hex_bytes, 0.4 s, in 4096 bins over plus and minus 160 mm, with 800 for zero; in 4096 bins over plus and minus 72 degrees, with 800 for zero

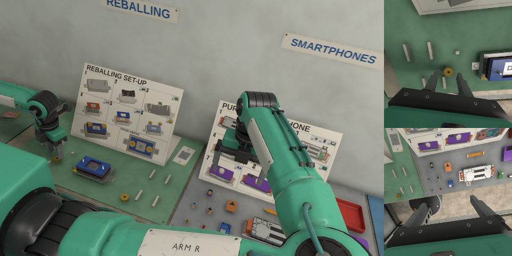R 179 537 511, 0 100 0, 95 0 -33, 110. L -415 749 747, 0 100 0, 83 0 -56, 44. Base. Camera 793, 7 61 79, 99 -11 0

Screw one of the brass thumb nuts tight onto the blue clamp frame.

7FF8048028008008000007F08088488007FD760992800800800
